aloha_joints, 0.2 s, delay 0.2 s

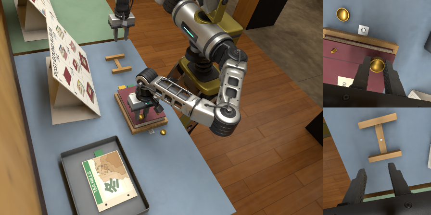R joints 112 69 -102 135 -79 90 -21, 308 -240 141, 0 0 -100, 100 -6 0, 39. L joints 90 49 -92 113 89 -88 -28, 402 180 82, 0 0 -100, 100 -6 0, 24. Torso joints 388. Base. Camera 759 708 906, -42 -49 -76, -86 49 16
[1.565, 0.847, -1.599, 1.979, 1.554, -1.542, -0.497, 0.22, 1.947, 1.198, -1.781, 2.348, -1.374, 1.579, -0.372, 0.36, 0.388, 0.000, 0.000, 0.000]

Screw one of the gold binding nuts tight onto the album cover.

[1.545, 0.846, -1.609, 1.977, 1.531, -1.524, -0.497, 0.15, 1.947, 1.199, -1.781, 2.349, -1.374, 1.579, -0.372, 0.36, 0.388, 0.000, 0.000, 0.000]
